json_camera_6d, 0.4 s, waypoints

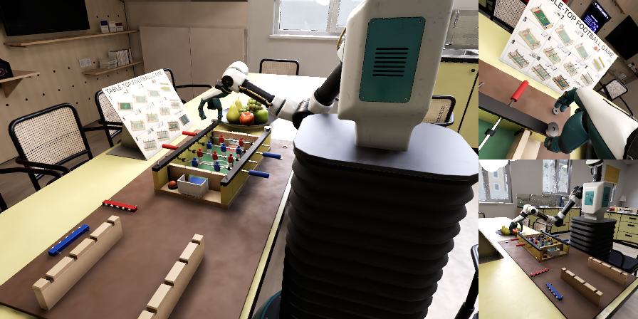R -116 -170 1275, -5 88 47, -88 -26 39, 59, tips 15 8 125, 24 82 126, 7 82 125, -10 40 66, -22 39 60. Base. Camera 1286, 0 -90 -45
{"arm": {"position": [-0.116, -0.170, 1.275], "rotation": [-0.468, 0.393, -0.792, -0.883, -0.256, 0.394], "gripper": 0.059, "thumb": [0.015, 0.008, 0.125], "index": [0.024, 0.082, 0.126], "middle": [0.007, 0.082, 0.125], "ring": [-0.010, 0.040, 0.066], "little": [-0.022, 0.039, 0.060]}, "base": [0.000, 0.000, 0.000]}

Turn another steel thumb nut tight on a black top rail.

{"arm": {"position": [-0.122, -0.168, 1.271], "rotation": [-0.472, 0.392, -0.789, -0.880, -0.257, 0.399], "gripper": 0.056, "thumb": [0.015, 0.010, 0.125], "index": [0.024, 0.082, 0.126], "middle": [0.007, 0.082, 0.125], "ring": [-0.010, 0.040, 0.066], "little": [-0.021, 0.039, 0.060]}, "base": [0.000, 0.000, 0.000]}
